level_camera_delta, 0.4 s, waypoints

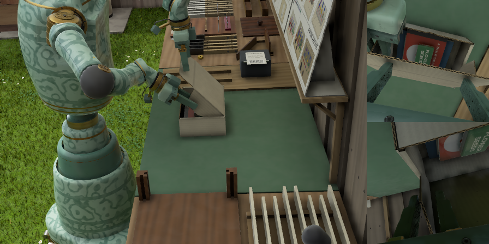R -23 834 1519, 81 58 -4, 6 -2 100, 24. L -38 729 1628, 9 100 0, 4 0 100, 100. Base. Camera 1759, -3 51 86, 100 7 0

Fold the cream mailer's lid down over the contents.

R475481489488481510500 L500500500500500500500 B500500500
